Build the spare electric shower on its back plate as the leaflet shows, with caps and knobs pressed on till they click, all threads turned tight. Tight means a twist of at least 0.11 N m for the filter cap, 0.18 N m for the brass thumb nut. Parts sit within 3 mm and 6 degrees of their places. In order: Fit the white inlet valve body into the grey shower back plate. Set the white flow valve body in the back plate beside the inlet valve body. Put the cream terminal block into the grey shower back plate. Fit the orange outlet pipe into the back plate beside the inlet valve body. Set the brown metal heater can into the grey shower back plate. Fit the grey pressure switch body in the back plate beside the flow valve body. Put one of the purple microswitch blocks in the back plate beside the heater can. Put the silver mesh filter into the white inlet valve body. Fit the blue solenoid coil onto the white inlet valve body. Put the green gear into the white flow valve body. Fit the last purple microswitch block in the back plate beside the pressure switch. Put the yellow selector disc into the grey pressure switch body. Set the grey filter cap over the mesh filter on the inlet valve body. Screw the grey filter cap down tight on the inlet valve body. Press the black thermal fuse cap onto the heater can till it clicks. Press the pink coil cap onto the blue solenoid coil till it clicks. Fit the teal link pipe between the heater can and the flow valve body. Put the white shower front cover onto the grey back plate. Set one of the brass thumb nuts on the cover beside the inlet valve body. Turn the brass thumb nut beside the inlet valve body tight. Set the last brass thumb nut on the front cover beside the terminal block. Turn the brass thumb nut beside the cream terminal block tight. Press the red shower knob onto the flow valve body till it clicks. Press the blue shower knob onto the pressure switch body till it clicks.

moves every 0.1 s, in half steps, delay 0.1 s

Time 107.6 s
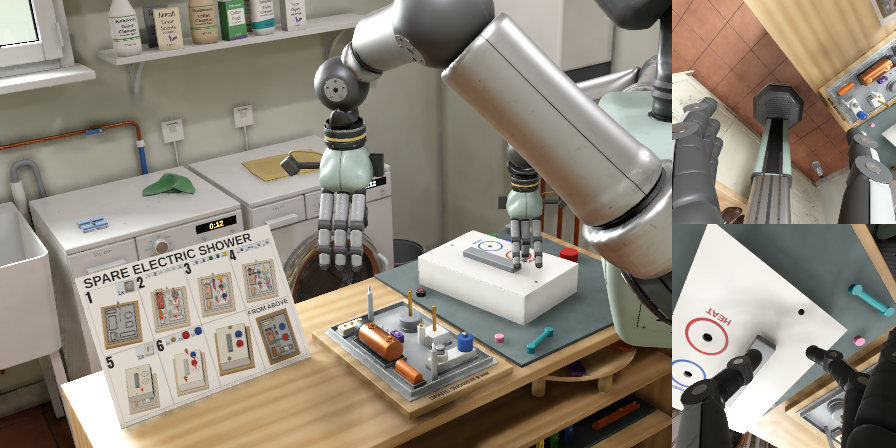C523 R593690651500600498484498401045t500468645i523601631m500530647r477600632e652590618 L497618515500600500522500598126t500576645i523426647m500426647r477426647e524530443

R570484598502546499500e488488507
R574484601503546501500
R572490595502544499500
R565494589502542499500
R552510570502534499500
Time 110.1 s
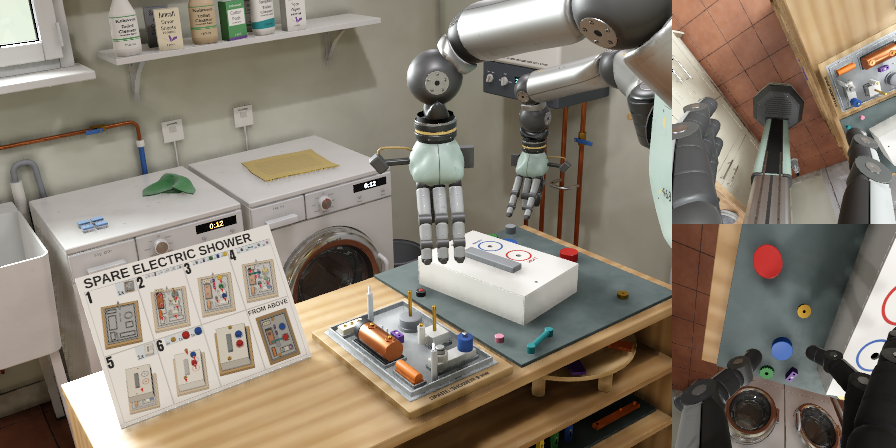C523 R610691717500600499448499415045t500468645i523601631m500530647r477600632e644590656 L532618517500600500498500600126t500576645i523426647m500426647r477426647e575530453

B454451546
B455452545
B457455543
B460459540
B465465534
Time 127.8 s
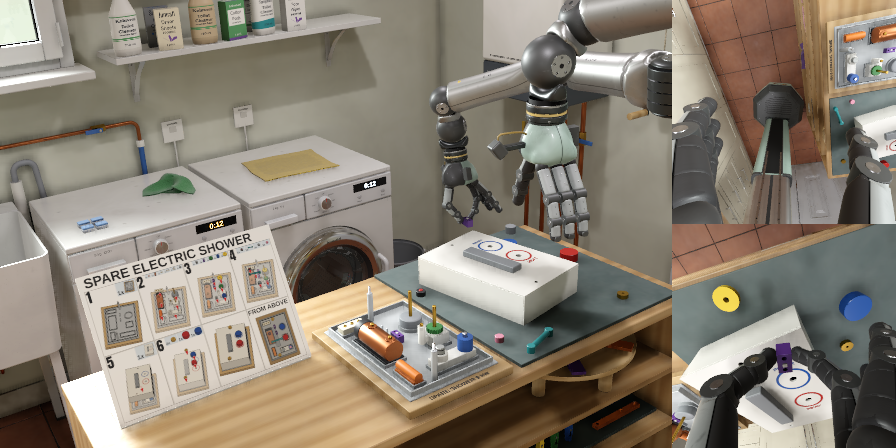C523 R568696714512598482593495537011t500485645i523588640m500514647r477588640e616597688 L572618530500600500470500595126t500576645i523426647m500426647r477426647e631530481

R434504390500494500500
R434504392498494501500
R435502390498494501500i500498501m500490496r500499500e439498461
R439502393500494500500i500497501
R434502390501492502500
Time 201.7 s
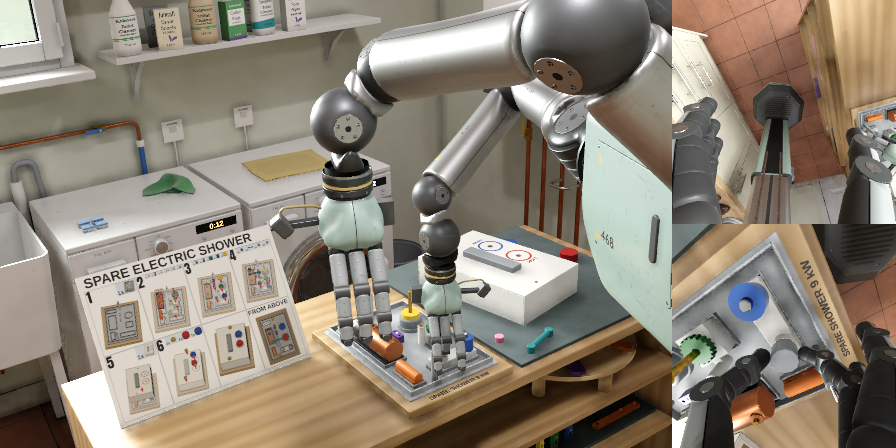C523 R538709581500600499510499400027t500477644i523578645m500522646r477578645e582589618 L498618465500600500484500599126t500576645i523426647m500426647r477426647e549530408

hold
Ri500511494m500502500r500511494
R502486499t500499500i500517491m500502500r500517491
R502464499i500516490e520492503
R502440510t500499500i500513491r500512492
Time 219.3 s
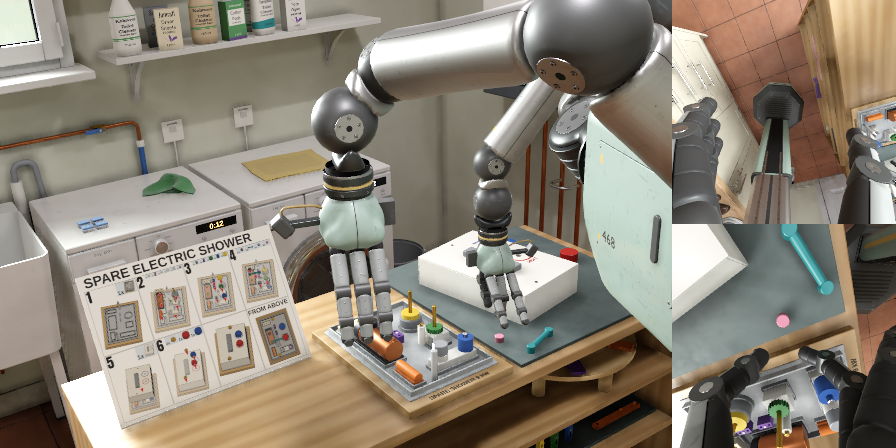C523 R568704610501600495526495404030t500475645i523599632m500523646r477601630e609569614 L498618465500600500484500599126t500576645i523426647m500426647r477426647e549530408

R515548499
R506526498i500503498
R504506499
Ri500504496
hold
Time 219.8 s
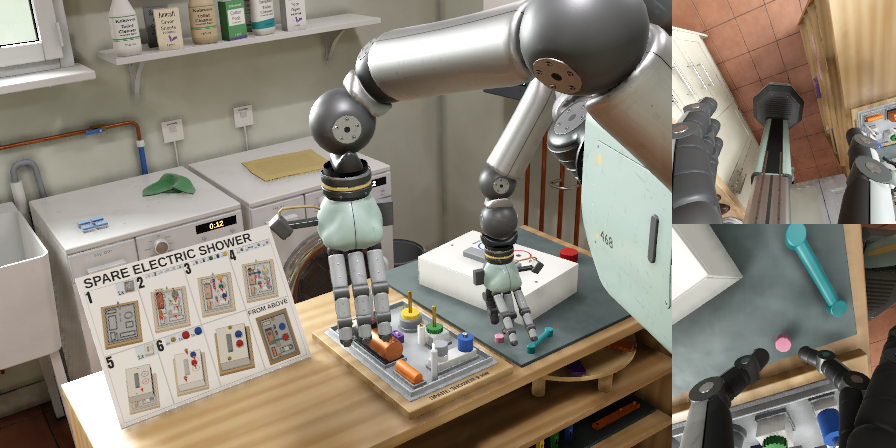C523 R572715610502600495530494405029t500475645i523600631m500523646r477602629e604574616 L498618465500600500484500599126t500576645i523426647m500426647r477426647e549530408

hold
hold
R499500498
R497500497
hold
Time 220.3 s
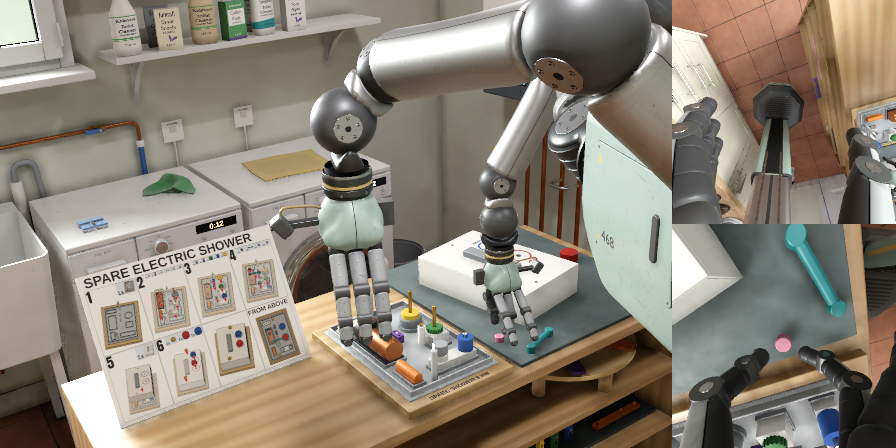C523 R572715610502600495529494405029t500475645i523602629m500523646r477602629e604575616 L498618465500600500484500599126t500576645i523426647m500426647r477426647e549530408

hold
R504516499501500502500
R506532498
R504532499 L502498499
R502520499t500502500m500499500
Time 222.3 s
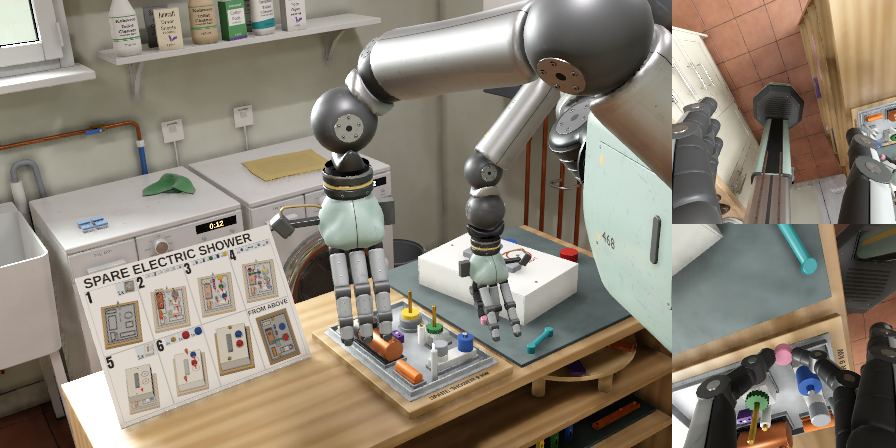C523 R561704599501600495530495405014t500483644i523588641m500515645r477587641e606573615 L498618465500600500484500599126t500576645i523426647m500426647r477426647e550531408

R446472447i500501499r500495503
R465498464
R484520480
R497518493
hold
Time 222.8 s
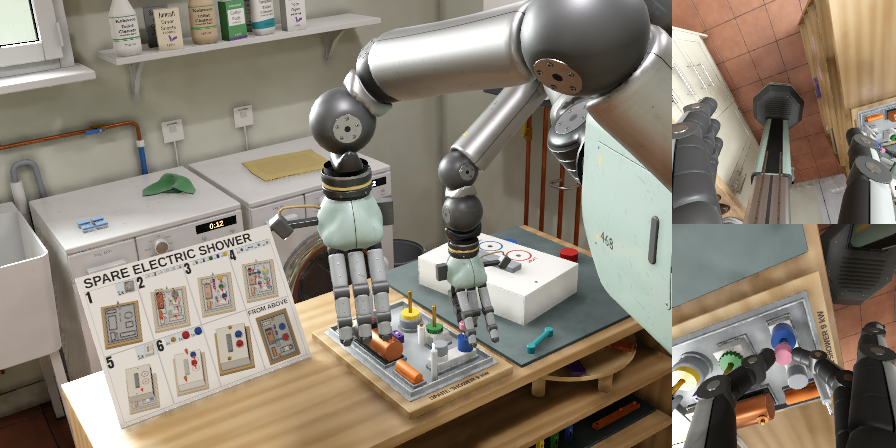C523 R550702589502600495530495405014t500483644i523584643m500515645r477582644e598577617 L498618465500600500484500599126t500576645i523426647m500426647r477426647e549531408

hold
R504498499
hold
hold
hold
R504498499
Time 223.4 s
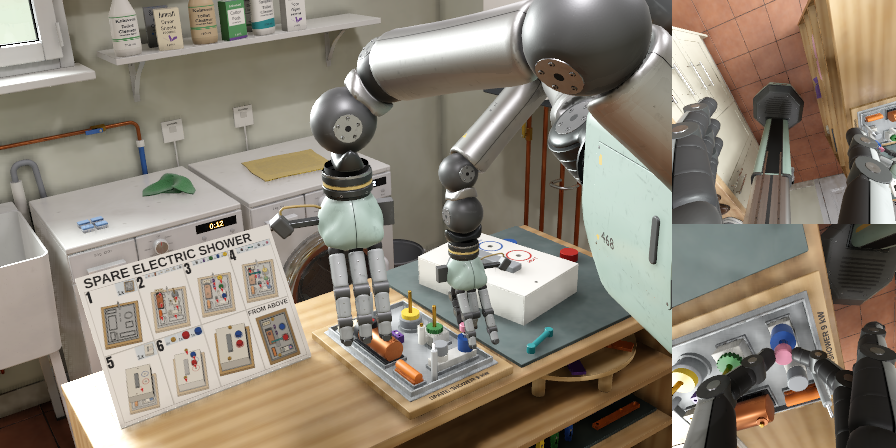C523 R551702589502600495529495405014t500483644i523584643m500515645r477581644e597578617 L498618465500600500484500599126t500576645i523426647m500426647r477426647e550531408

hold
hold
hold
R503502497500500504500
R503508497501500508500
R504510499
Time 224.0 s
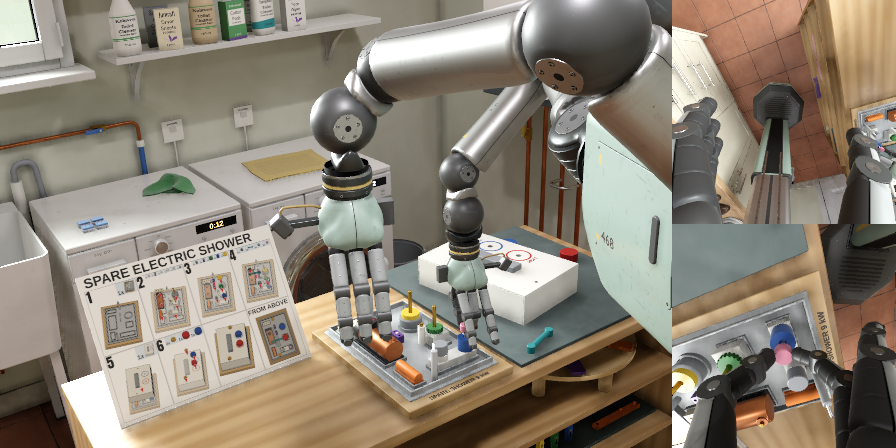C523 R551702589500600495529495405014t500483644i523584643m500515645r477581644e598577617 L498618465500600500484500599126t500576645i523426647m500426647r477426647e550531408

R504508499
R501506497
R501504497
hold
hold
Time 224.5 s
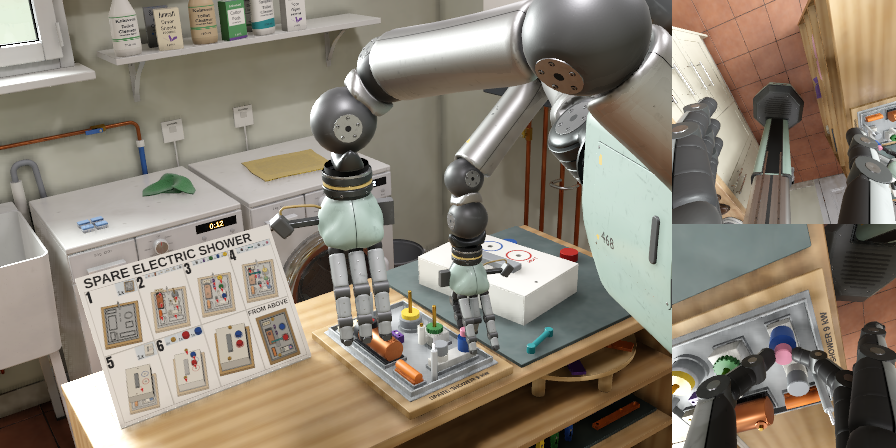C523 R551705589498600495530496405014t500483644i523584643m500515645r477581644e597578617 L498618465500600500484500599126t500576645i523426647m500426647r477426647e550531408

R504498499
hold
Rt500514494i500505497m500480491r500501499
R504502499500500504500t500522489m500469483
R504504499498500507500t500518492i500504498m500474487e517500500
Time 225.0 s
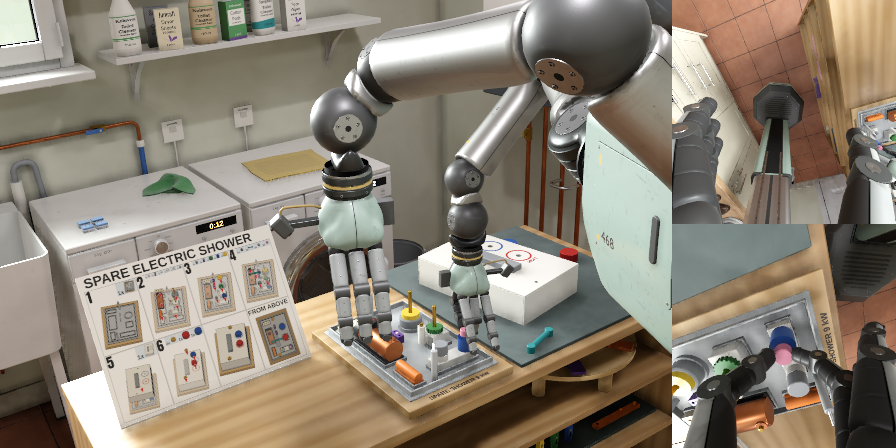C523 R551705589498600495530496405014t500483644i523585643m500515645r477581644e597578617 L498618465500600500484500599126t500576645i523426647m500426647r477426647e550531408

Rt500506498i500499501m500491497r500500501e511502500
Rt500499500i500497502m500501500
R504498499t500498500r500499501
Ri500498501m500501500r500499500
Rt500499500r500502499
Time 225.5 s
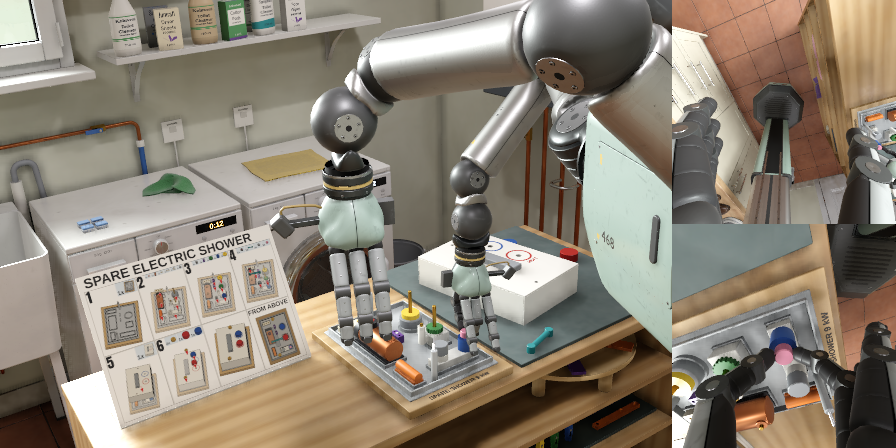C523 R551705589495600495530496405017t500482644i523585642m500517646r477583644e599578617 L498618465500600500484500599126t500576645i523426647m500426647r477426647e549531408

Rt500496500i500503498m500503500r500506497
Rt500495500m500504500r500505497
Rt500496500i500502499r500504497
Ri500509494m500503500r500511493
Rt500499501i500509493r500516489
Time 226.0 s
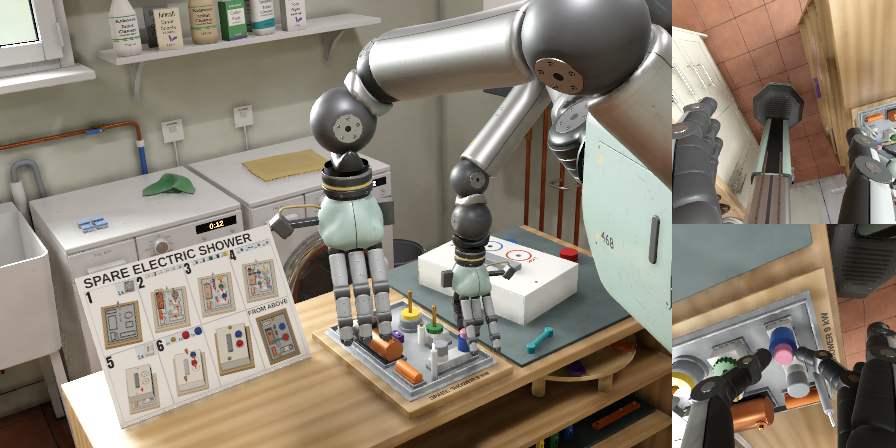C523 R551705589495600495530496405025t500477644i523587641m500520646r477582644e599578617 L498618465500600500484500599126t500576645i523426647m500426647r477426647e549531408

R499492498504500494500i500510492m500502501r500517488
R499484498509498490500i500508494r500509493
R499480496
R501482497504500499500i500505496r500505496
R504488499i500504497
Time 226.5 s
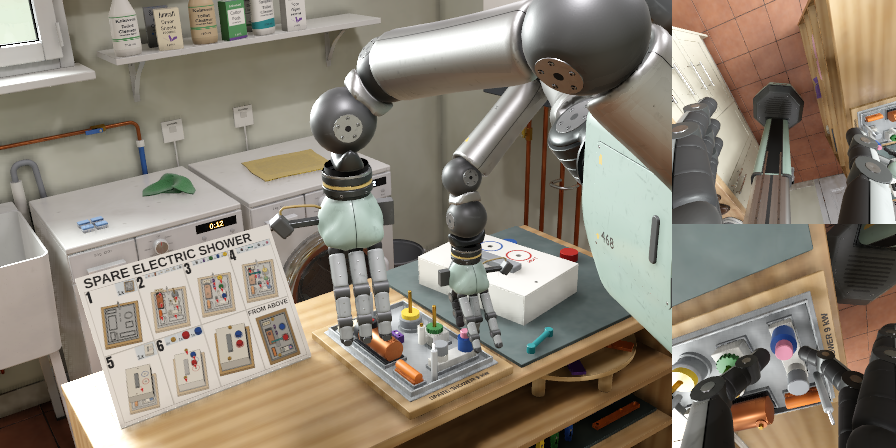C523 R551703589500600499530499405029t500476645i523596635m500523647r477597634e597578618 L498618465500600500484500599126t500576645i523426647m500426647r477426647e549531408

Ri500504496r500504496
R502498499r500502498
Rt500502500i500504496m500498500
Rt500505500m500495500
Rt500505500m500495500
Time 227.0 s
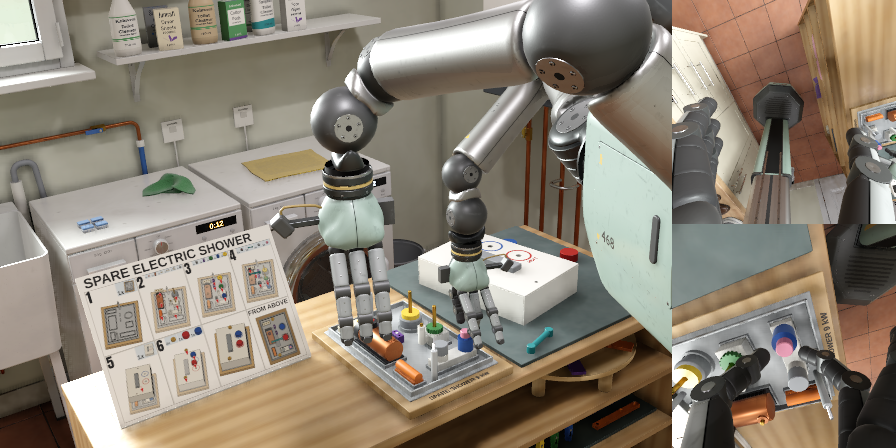C523 R551702589500600499530499405028t500476645i523601630m500522647r477602630e598578617 L498618465499600500484500599126t500576645i523426647m500426647r477426647e549530408

Rt500505500m500495500
Rt500505500m500495500
Rt500505500m500495500
Rt500505500m500495500
Rt500505500m500494500
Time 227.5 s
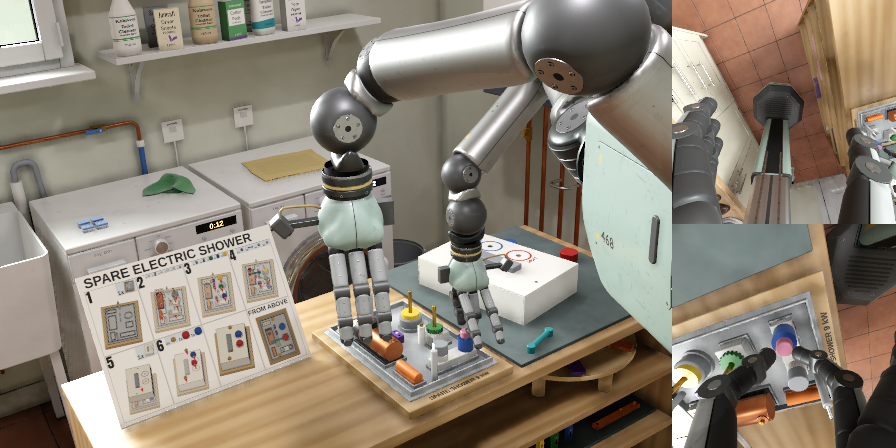C523 R551702589500600499530499405014t500483645i523602629m500515647r477602629e598578617 L498618465500600500484500599126t500576645i523426647m500426647r477426647e549531408

Rt500505500m500494500
Rt500505500m500494500
Rt500505500m500494500
Rt500505500m500495500
Rt500503499i500500501m500495498
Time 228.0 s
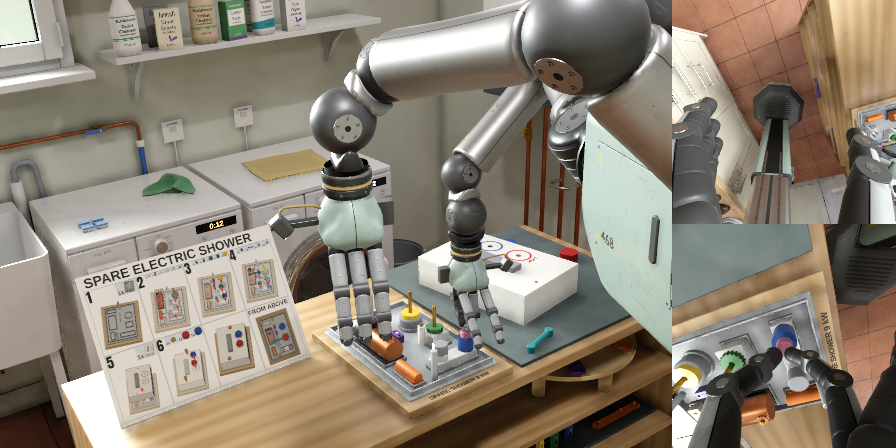C523 R551702589500600499530499405000t500490645i523602629m500507647r477602629e598578617 L498618465500600500484500599126t500576645i523426647m500426647r477426647e549531408

Rt500512495i500497503m500483491r500496503
Rt500514493i500494505m500478488r500494505
Rt500508497i500494505m500489495r500494505
Rt500503499i500494505m500495498r500494505
Rt500502499i500494505r500494505
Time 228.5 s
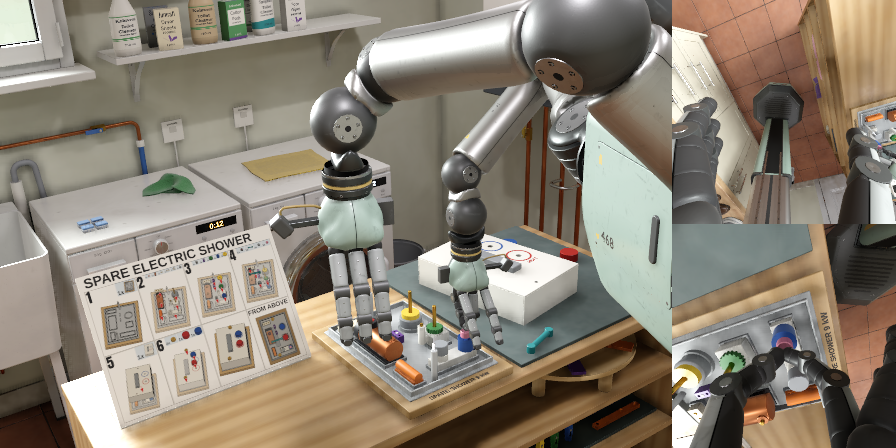C523 R551702589500600499530499405000t500492645i523597633m500505647r477597634e598578617 L498618465500600500484500599126t500576645i523426647m500426647r477426647e549531408

R501502497i500493505m500495498r500493505
R501508497i500496503m500495498r500496503
R504512499i500499500r500499501
R504516499t500503498i500499500r500499500
R504524500t500507496i500500499m500491496r500502499
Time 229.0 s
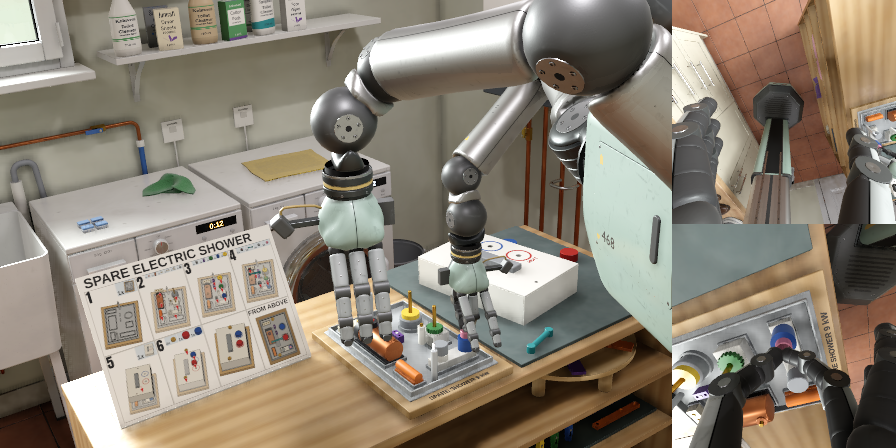C523 R551703589499600499530500405000t500491645i523591638m500504645r477592638e597578618 L498618465499600500484500599126t500576645i523426647m500426647r477426647e549530408

R503532501t500517491i500499501m500478487r500502498
R503530501t500526485i500496503m500467477r500498501
Ri500494504m500467478r500498501
Ri500493504
Rt500525487i500494503m500467479r500503498
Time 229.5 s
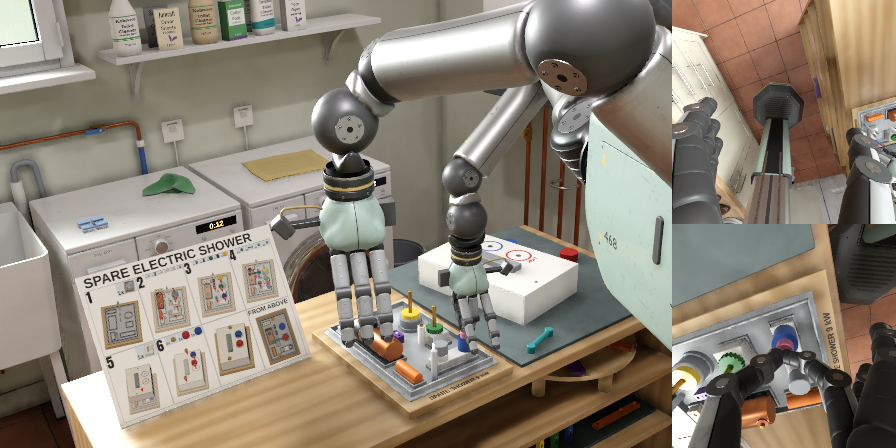C523 R550704589499600500530501405000t500492643i523588640m500503643r477587641e596579618 L498618465499600500484500599126t500576645i523426647m500426647r477426647e549531409

Ri500494503r500503498
R506518498i500494503
R506510498
R504502499
R505494496t500524487r500504498
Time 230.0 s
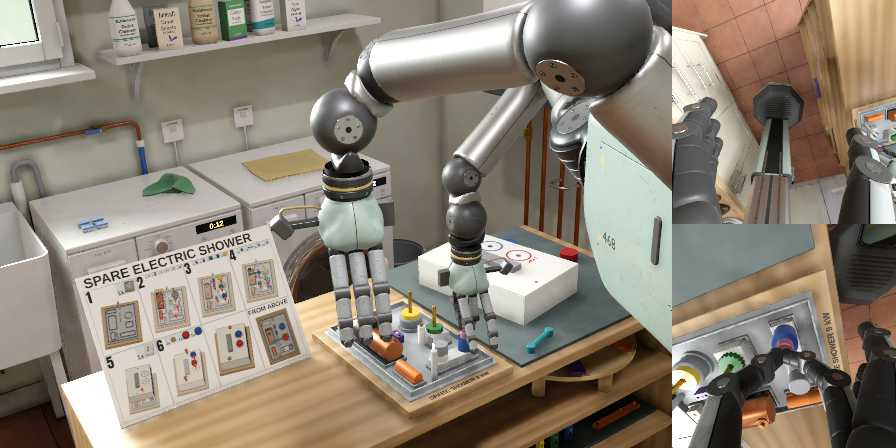C523 R550703589499600500530500405000t500492644i523579645m500503644r477587642e597579618 L498618465500600500484500599126t500576645i523426647m500426647r477426647e549531409

R505484496t500516492i500505497m500477487r500504497
R505474496t500499498i500514492m500498497r500510492
R503460497t500487501i500518489m500515501r500508494
R501452497t500486501m500516502r500512490e528486496
R502458499501500502500i500512491
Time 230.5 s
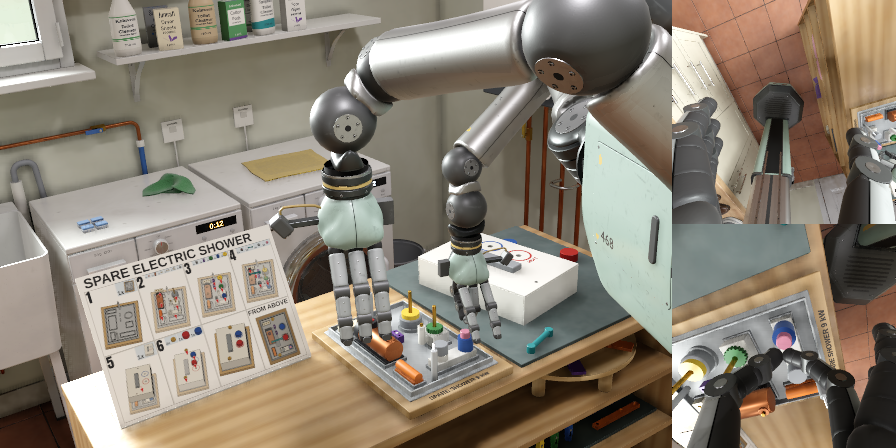C523 R551697589499600499530500405004t500487644i523593637m500509645r477595635e600576617 L498618465500600500484500599126t500576645i523426647m500426647r477426647e550530408

R500472500i500508493r500506495
R502486499503500501500m500503500
hold
R501500497500500500500
R501500497i500501500
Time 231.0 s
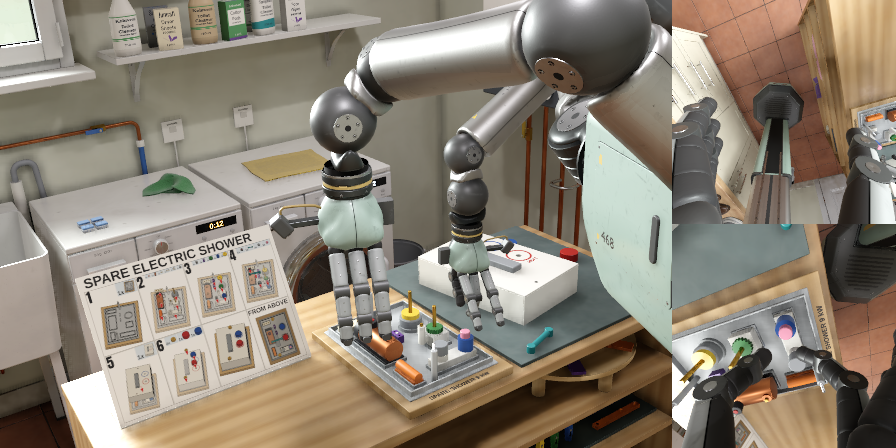C523 R551692590498600501530501405024t500478645i523602629m500520647r477603629e604574616 L498618465500600500484500599126t500576645i523426647m500426647r477426647e549530408

hold
R504498499m500501500
Rt500492502i500495504m500508502r500496503
Rt500475506i500486511m500525505r500487510
Rt500461503i500478514m500540503r500478514
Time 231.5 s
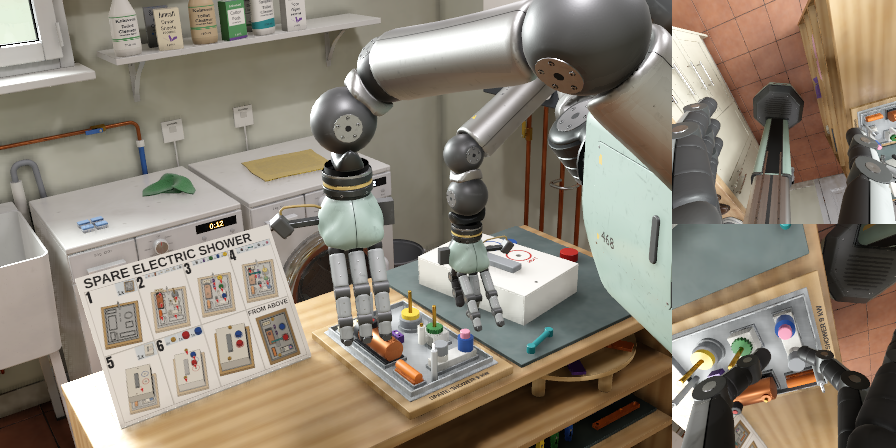C523 R551692589498600500530501405031t500475646i523601631m500524648r477601631e604574616 L498618465500600500484500599126t500576645i523426647m500426647r477426647e549530408

Rt500456499i500476514m500541499r500476514
Ri500482509m500531495r500482509
Rt500478495m500518496
Rr500496502
Rm500504499
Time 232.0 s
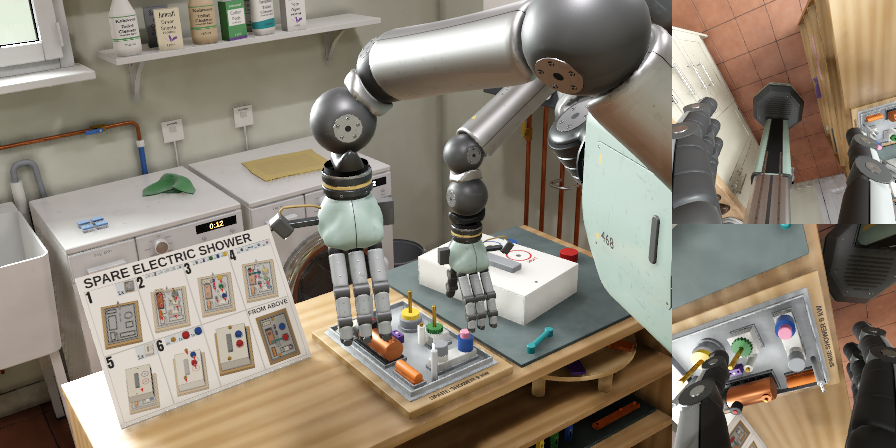C523 R550692589499600500530501405125t500429647i523575646m500572647r477575646e604574616 L498618465500600500484500599126t500576645i523426647m500426647r477426647e549530408

R504496500
R515488507500494500500
R531484514500488500500
R557502528499478498500
R580524538497468497500t500501500i500498500m500498500r500498500
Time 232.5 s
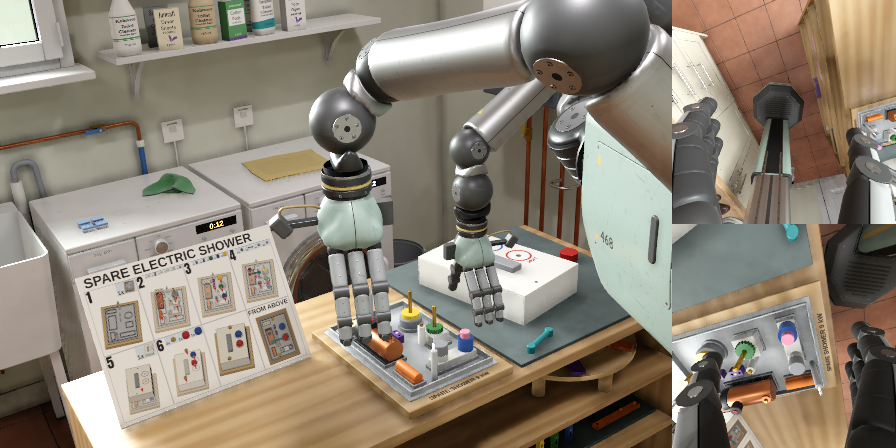C523 R555690592499600500536500407126t500425645i523574646m500574647r477574647e608571615 L498618465500600500484500599126t500576645i523426647m500426647r477426647e549530408

R597540543497462497500t500505500i500494500m500495500r500495500e541478483
R603548541497460497500t500508500i500492500m500492500r500492500e537486486
R602552534497460497500t500510500i500490500m500490500r500490500e524494491
R598552528497464497500t500510500i500490500m500490500r500489500e509500497
R586552519497470497500t500508500i500489500m500489500r500489500e497510503
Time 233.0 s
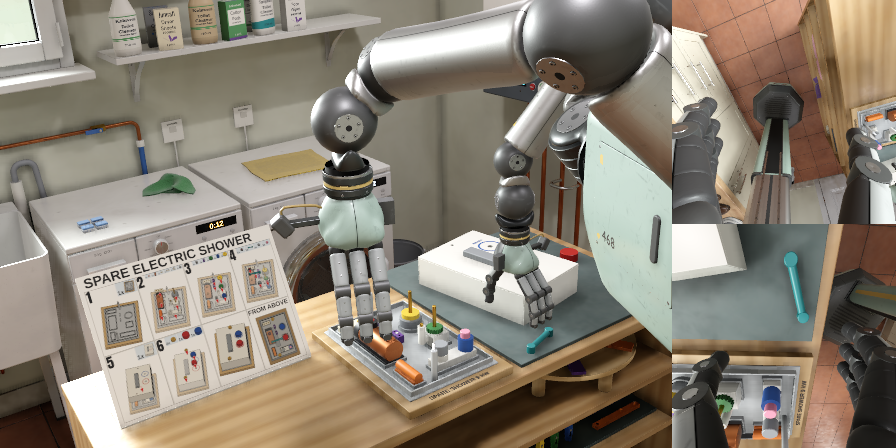C523 R580702603502600497566496425112t500434646i523564647m500564647r477564647e617566611 L498618465500600500484500599126t500576645i523426647m500426647r477426647e549531408

R566550512497476499500t500507500i500489500m500489500r500489500e495520508
R540544504499484498500t500506500i500489500m500489500r500489500
R520536501t500506499i500489500m500489500r500489500
R506520500500498500500t500507499i500489500m500489500r500489500
Rt500508499i500488500m500489500r500489500
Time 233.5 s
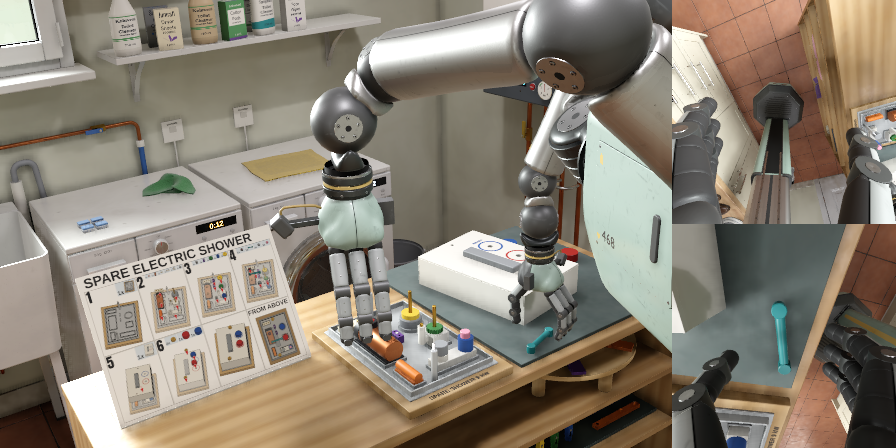C523 R593715606505600496577494436086t500443646i523548647m500548647r477548647e615570613 L498618465500600500484500599126t500576645i523426647m500426647r477426647e549530408

R501498497t500509500i500488500m500489500r500489500
Rt500510500i500488500m500489500r500488500
Rt500510500i500488500m500488500r500488500
Rt500510500i500488500m500488500r500488500
R502500499t500510500i500488500m500488500r500488500
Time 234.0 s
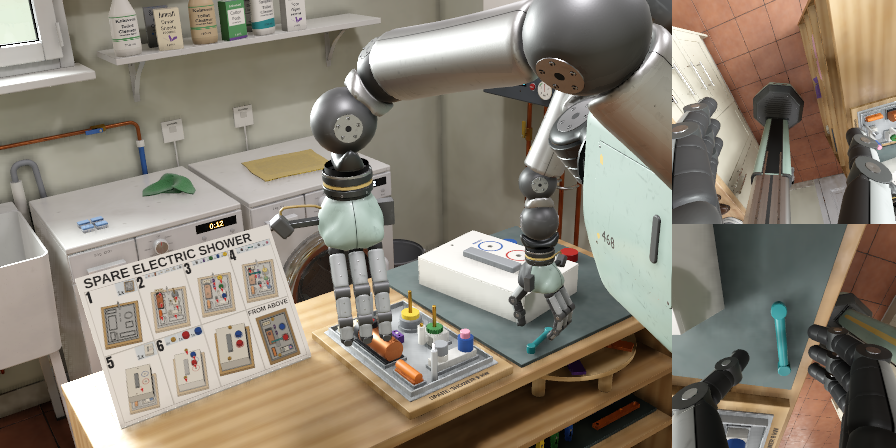C523 R593715605504600496577494436058t500455645i523531647m500531647r477531647e615571613 L498618465500600500484500599126t500576645i523426647m500426647r477426647e549530408

Rt500510500i500494500m500494500r500494500
Rt500511500i500494500m500494500r500494500
Rt500512500m500495500r500496500
Rt500512500
Rt500503499m500498499
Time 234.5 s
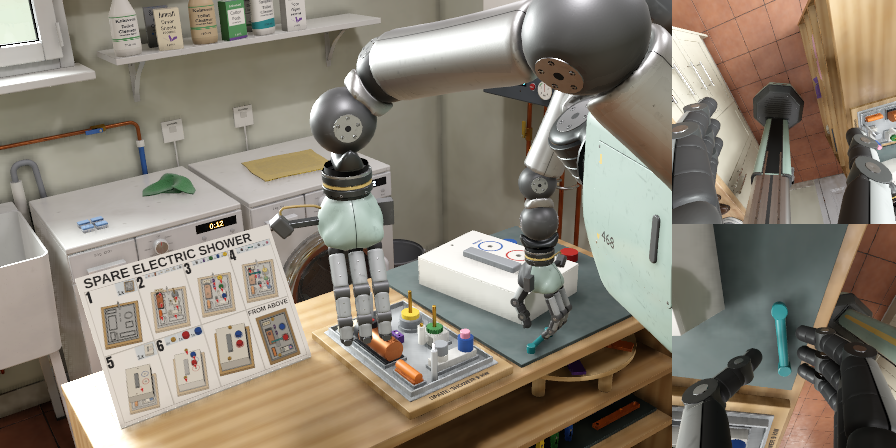C523 R592715606504600496577494436033t500469645i523520647m500521647r477521647e615571613 L498618465500600500484500599126t500576645i523426647m500426647r477426647e549530408

Rt500507498i500495499m500495499r500495499
Rt500502500i500499500m500500499r500499500
Rt500504500m500501500
Rt500504501i500502500
Rt500505499i500498499m500498500r500498499
Rt500514495i500493497m500492498r500493497
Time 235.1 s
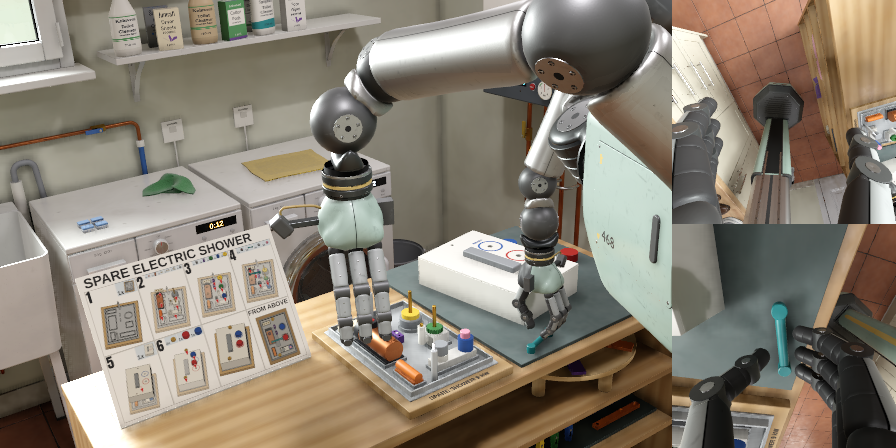C523 R592715606504600496577494436025t500476645i523518647m500519646r477518647e615571613 L498618465500600500484500599126t500576645i523426647m500426647r477426647e549530408

Rt500501500i500501500m500501500r500501500
hold
hold
R502516499m500502501
R502534499
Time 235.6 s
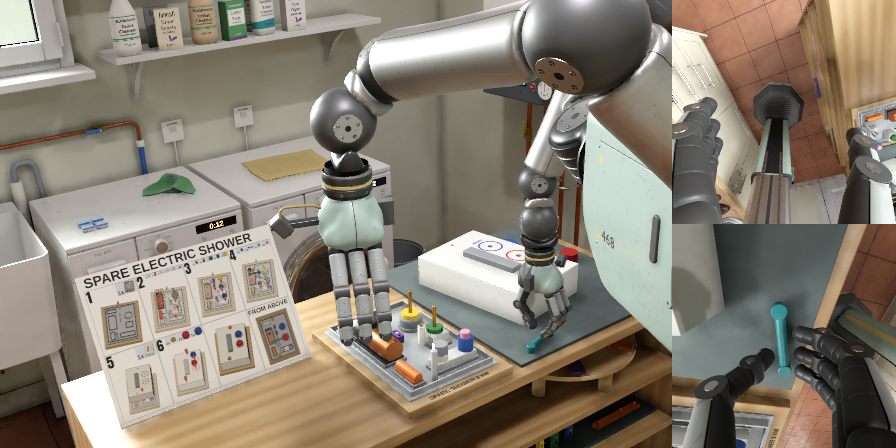C523 R592715606504600496577494436020t500480644i523518646m500519646r477518646e615571613 L498618465500600500484500599126t500576645i523426647m500426647r477426647e549530408

R501534497
R500522500t500501500i500499500m500498500r500498500
R501510497t500504500i500496500m500495500r500495500
Rm500494500
Rt500504500i500496500m500495500r500495500
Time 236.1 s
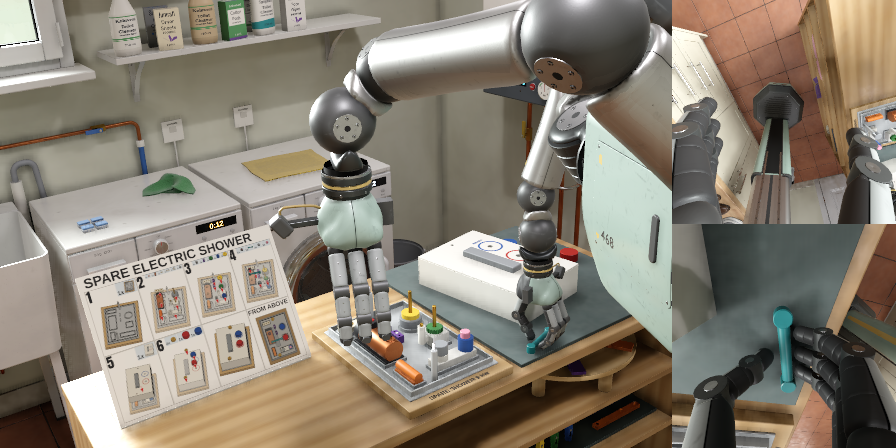C523 R592722606504600496577494436020t500480645i523518646m500518647r477517647e610577615 L498618465500600500484500599126t500576645i523426647m500426647r477426647e549530408

Rt500504500i500496500m500494500r500495500
R502500499t500504500i500496500m500494500r500495500
Rt500504500i500496500m500494500r500495500
Rt500499500i500495500m500499499r500494499
Rt500501500i500499500m500498499r500499500
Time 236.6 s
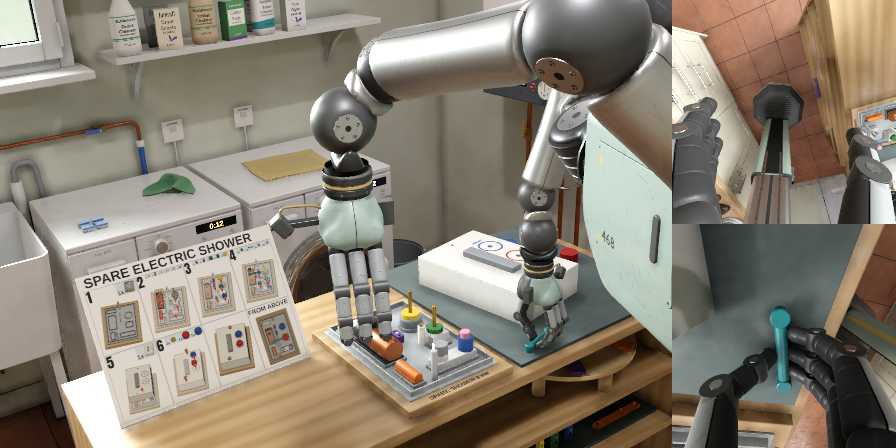C523 R592722606504600496577494436009t500484645i523513647m500511648r477511647e610577615 L498618465500600500484500599126t500576645i523426647m500426647r477426647e549530408

Rt500508497i500497498m500494497r500496498
Rt500516493i500494497m500490497r500493497
Rt500522490i500490496m500488495r500489495
R502496499
R501476497m500488495
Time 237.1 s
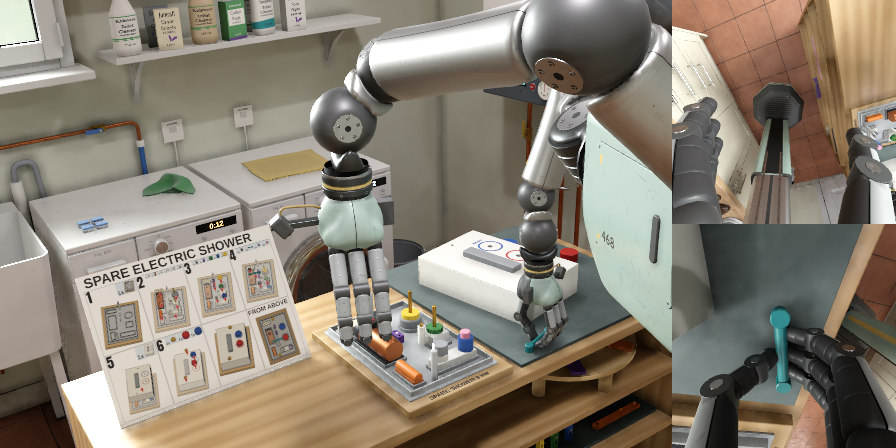C523 R592722606504600496577494436007t500485644i523511646m500510647r477509647e610577616 L498618465500600500484500599126t500576645i523426647m500426647r477426647e549531408

R494454496500502500500t500519491e531468486
R472438493500504500500i500490496
R445432490500506500500
R420434487500510500500
R403444485500512500500e484500504
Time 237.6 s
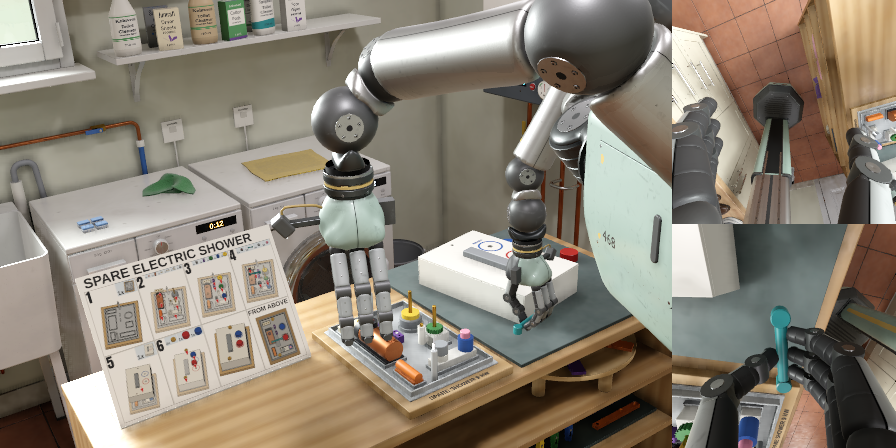C523 R584708604504600495574494433006t500486644i523511646m500510647r477509647e615569612 L498618465499600500484500599126t500576645i523426647m500426647r477426647e549530408

R392452485500514500500e474516512
R389458484500514500500e461526517
R391460483500514500500e451530518
R391460483500512500500e445534518
R391460483500512500500e438538517
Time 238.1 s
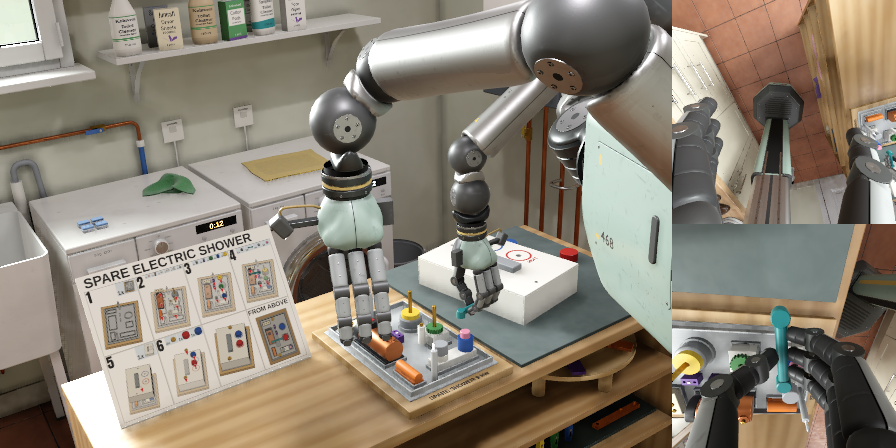C523 R554696600504600495565493425006t500486644i523511646m500510647r477509647e607573615 L498618465500600500484500599126t500576645i523426647m500426647r477426647e549531408

R391464483500514500500e435542515
R393480482500514500500
R398500483500512500500
R425530487501508502500
R457550493501506502500
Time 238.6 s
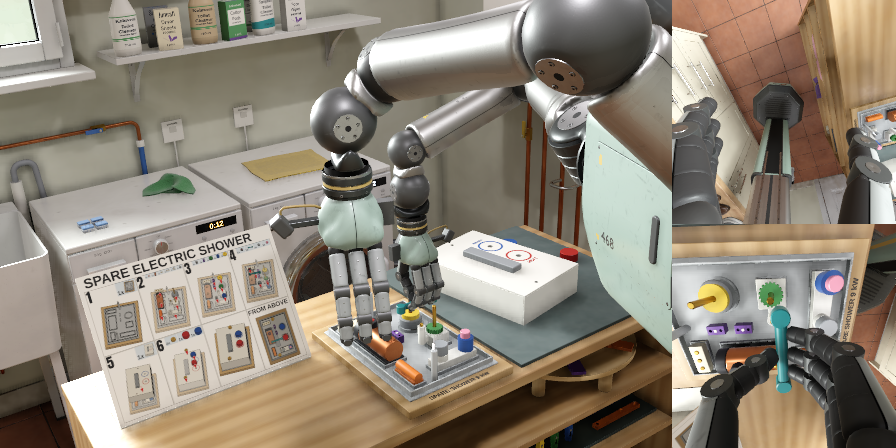C523 R525692596504600494556493417006t500486644i523511646m500510647r477509647e588585618 L498618465500600500484500599126t500576645i523426647m500426647r477426647e550531408

R483548496
R499536496
R504520499
hold
hold
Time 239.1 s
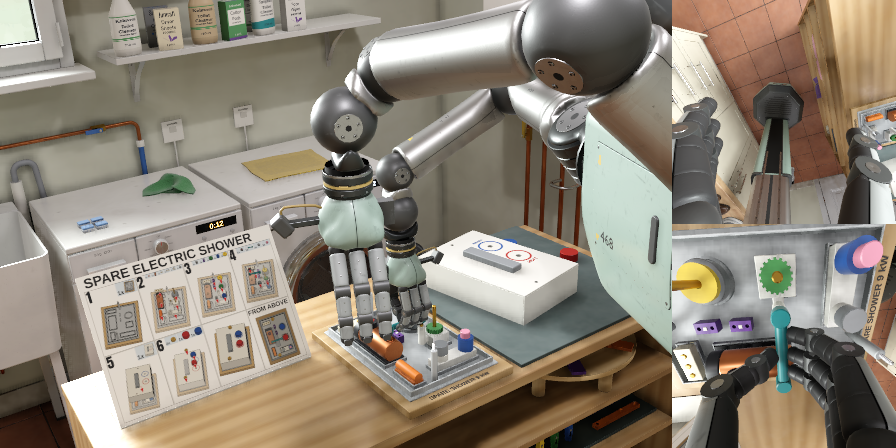C523 R521702595503600494554493416006t500486644i523511646m500510647r477509647e579591618 L498618465499600500484500599126t500576645i523426647m500426647r477426647e550530408

hold
R503502497499496498500
R502506495499492496500
R502510495499494498500
R503508497
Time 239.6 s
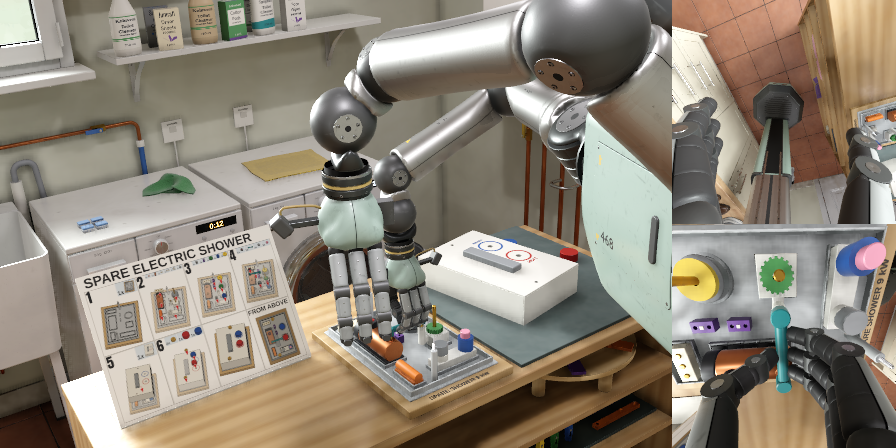C523 R521703595505600493557492418006t500486644i523511646m500510647r477509647e578592618 L498618465500600500484500599126t500576645i523426647m500426647r477426647e550531408

R504504499
hold
hold
hold
R502502499500498500500
R502504499t500515494i500492497m500491497r500492497
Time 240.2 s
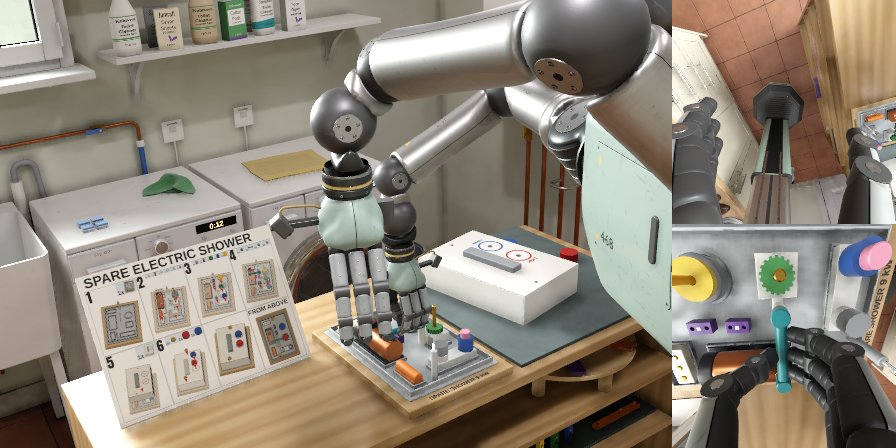C523 R521704595505600493557492418006t500486644i523511646m500510647r477509647e578592618 L498618465500600500484500599126t500576645i523426647m500426647r477426647e550531408

Rt500505498i500497499m500497499r500497499
Rt500499500i500501500m500501500r500501500
hold
Rt500499500i500501500m500501500r500501500
Ri500501500m500501500r500501500
Rt500497500i500503500m500503500r500503500
Rt500494500i500506500m500507500r500508500
Rt500494500i500505500
